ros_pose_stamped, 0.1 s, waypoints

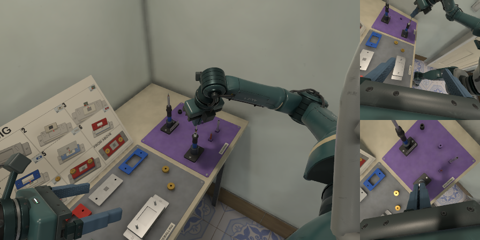R 447 -367 171, 28 -18 -94, -53 -85 1, 2. L 445 31 282, -27 -79 -55, -94 11 31, 110. Base. Camera 196 122 693, 40 -61 -69, -84 -54 0
right_pose: {position: {x: 0.4472, y: -0.3667, z: 0.1710}, orientation: {x: 0.947, y: -0.270, z: 0.165, w: 0.051}}
right_gripper: {position: 0.0022}
left_pose: {position: {x: 0.4447, y: 0.0309, z: 0.2824}, orientation: {x: 0.638, y: -0.608, z: 0.196, w: 0.430}}
left_gripper: {position: 0.1100}
base: {forward: 0.0000, left: 0.0000, turn_left: 0.000}

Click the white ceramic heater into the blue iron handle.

right_pose: {position: {x: 0.4480, y: -0.3651, z: 0.1650}, orientation: {x: 0.947, y: -0.270, z: 0.168, w: 0.051}}
right_gripper: {position: 0.0000}
left_pose: {position: {x: 0.4447, y: 0.0310, z: 0.2824}, orientation: {x: 0.638, y: -0.608, z: 0.196, w: 0.430}}
base: {forward: 0.0004, left: -0.0001, turn_left: -0.001}
